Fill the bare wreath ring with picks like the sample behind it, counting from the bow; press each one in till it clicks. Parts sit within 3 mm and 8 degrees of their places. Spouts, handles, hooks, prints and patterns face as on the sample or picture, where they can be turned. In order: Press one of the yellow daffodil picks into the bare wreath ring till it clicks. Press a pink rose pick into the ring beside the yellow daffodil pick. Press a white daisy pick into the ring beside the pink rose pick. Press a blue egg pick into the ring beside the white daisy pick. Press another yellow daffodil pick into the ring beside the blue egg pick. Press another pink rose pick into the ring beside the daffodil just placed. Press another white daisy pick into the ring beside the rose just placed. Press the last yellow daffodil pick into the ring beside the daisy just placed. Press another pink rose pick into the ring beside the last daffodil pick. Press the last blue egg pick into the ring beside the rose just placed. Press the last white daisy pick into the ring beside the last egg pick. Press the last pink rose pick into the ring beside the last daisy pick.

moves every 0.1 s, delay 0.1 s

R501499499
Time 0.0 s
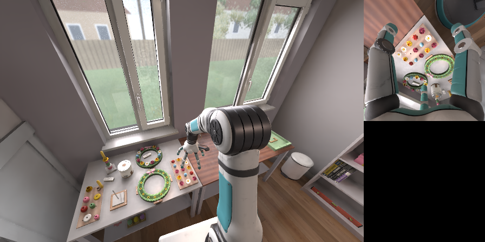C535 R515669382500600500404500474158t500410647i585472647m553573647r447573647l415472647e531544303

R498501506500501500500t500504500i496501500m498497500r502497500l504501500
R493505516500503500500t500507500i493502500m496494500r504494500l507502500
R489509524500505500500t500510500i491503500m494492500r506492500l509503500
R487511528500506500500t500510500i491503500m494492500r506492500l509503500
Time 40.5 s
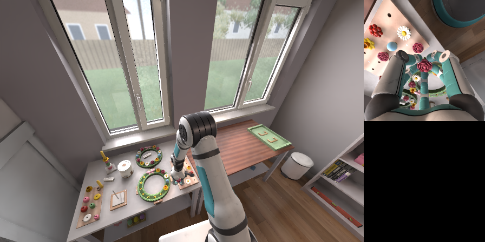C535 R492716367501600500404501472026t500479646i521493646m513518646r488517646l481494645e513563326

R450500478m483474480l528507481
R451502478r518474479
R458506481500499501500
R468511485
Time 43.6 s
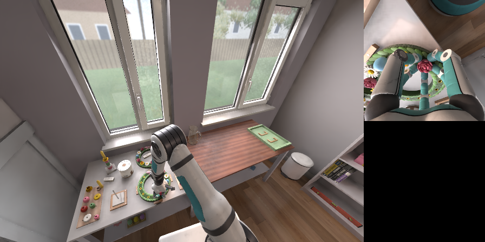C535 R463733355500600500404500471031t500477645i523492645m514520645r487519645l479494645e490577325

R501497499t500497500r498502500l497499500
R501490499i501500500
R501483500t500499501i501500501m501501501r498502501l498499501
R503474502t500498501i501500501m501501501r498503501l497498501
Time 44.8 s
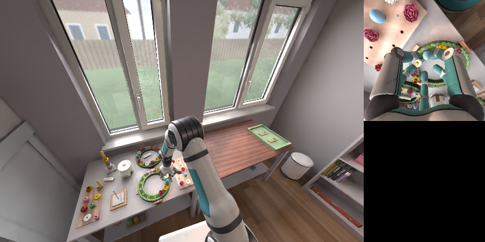C535 R478717382500600499401499489042t500471646i528491646m517524646r483523646l472491646e507571331

R526499546501509500500
R526500546501509500500
R526499546501509500500
R526499546501510500500
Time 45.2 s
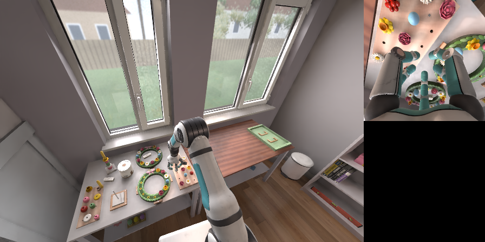C535 R489717402500600500400500503042t500471646i528491646m517524646r483523646l472491646e513579340

R527500545501510500500
R527502545500509500500
R525505544500509500500
R520515535501508500500
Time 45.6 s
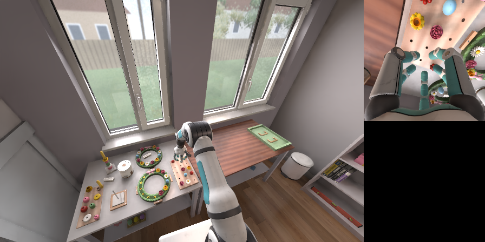C535 R501718422500600499402500518042t500471646i528491646m517524646r483523646l472491646e520591348

R515524524501506500500
R508527512501504500500
R502525503
R500519500
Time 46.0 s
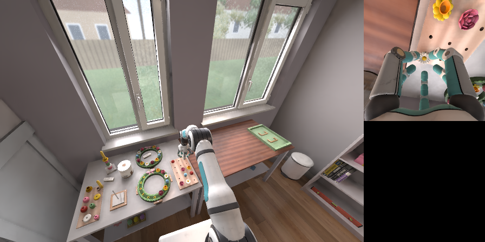C535 R506728432500600499403500526042t500471646i528491646m517524646r483523646l472491646e521603353

R500513499
hold
hold
R501499499
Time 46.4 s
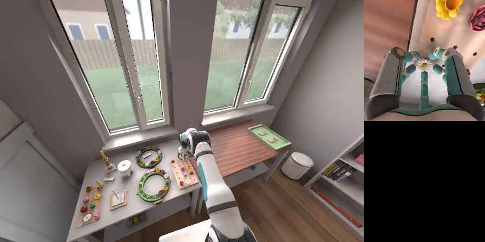C535 R506733432500600500403500526042t500471646i528491646m517524646r483523646l472491646e521606353

hold
Rt500501500i499501500m499499500r500499500l501500500
R500500500t500504500i496502500m498497500r502496500l504501500
R499500500
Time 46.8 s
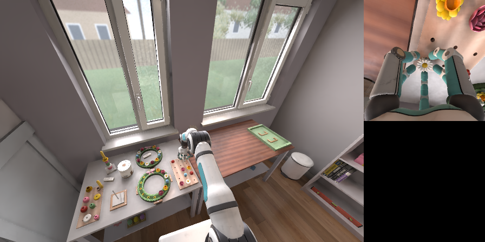C535 R506733432500600500403500526040t500472646i527491646m517523646r484522646l473491646e521606354

Rt500504500i496501500m498497500r503496500l504501500
Rt500504500i496501500m497496500r503497500l504501500
Rt500499500i501500500r503497500l504501500
R500498499m500501500r500501500l504501500
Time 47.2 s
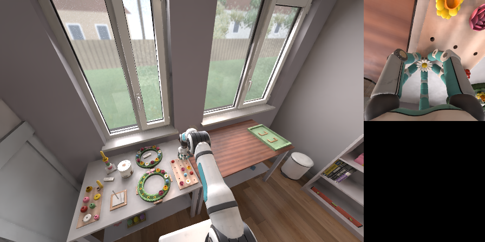C535 R505733432500600500403500526033t500474647i525492647m515520647r486519647l477493647e521606354

R500493499t500505498i493502497m496495497r504495497l505502498
R501485499t500515494i481506491m489485491r511486491l516506491
R500475499t500518491i476508486m485480486r514480486l522508486
R498469495i477507487m486481487
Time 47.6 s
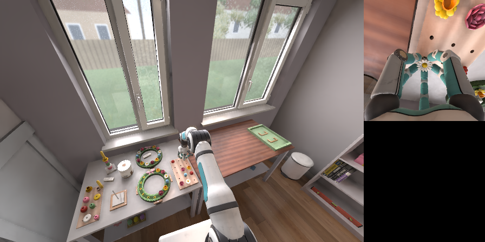C535 R505727432500600500403500526030t500476646i523493646m514519646r487517646l479493646e521602352

R491470484t500516492r514482487l521507487
R483475471500499500500
R476485461
R473493457499499500500
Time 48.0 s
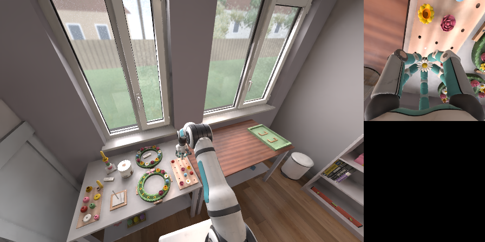C535 R498717421500600501403500525030t500477646i523494646m513519646r487517646l479493646e518587346

R473498455499499500500
R473499455i477506488l520507488
R472499455500499500500
R472499456
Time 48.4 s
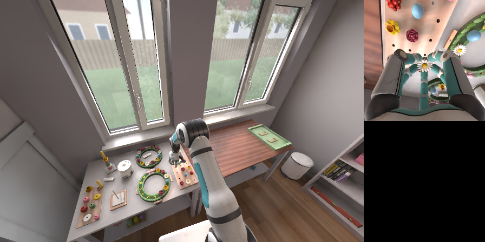C535 R485717401500600501403500523030t500477646i523493646m513519646r487517646l479493646e510577338

R473499456499499500500r515482487
R473499455499499500500
R473499456
R473499456500499501500
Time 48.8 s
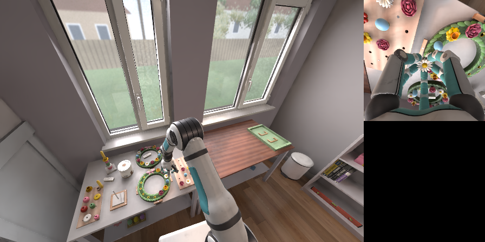C535 R473717382501600501403500522030t500477646i523493646m514519646r487517646l479493646e503572329

R473499455499498501500
R473499455
R473500456500499500500i477505487
R473501457500499500500t500517491i476506486m485480486r516481486l521507487
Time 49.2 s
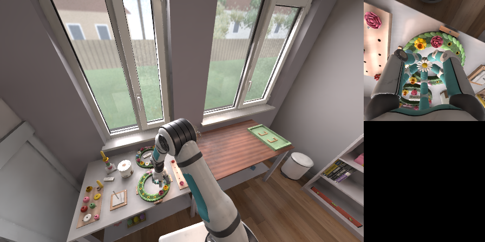C535 R461717362500600501402500520030t500476646i523493646m514519646r487517646l479493646e495568320

R478506463t500516492i477505487m486481487r515483487l520507488
R483511471499499501500t500518490i474506485m484479485r516480485l523508486
R491514483t500517491i476506486m485481486r515482486l521507487
R497514494t500516492i477505487m486482487r515483487l520507488
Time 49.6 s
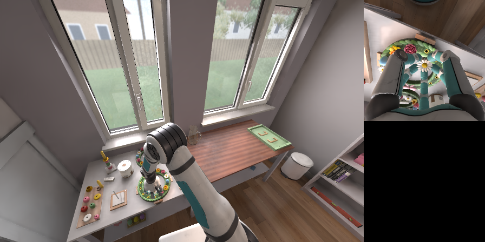C535 R453721350500600500402500519029t500477646i523493646m513519646r487517646l479493646e489569316

R500509499500500500500
hold
hold
hold
R502506500
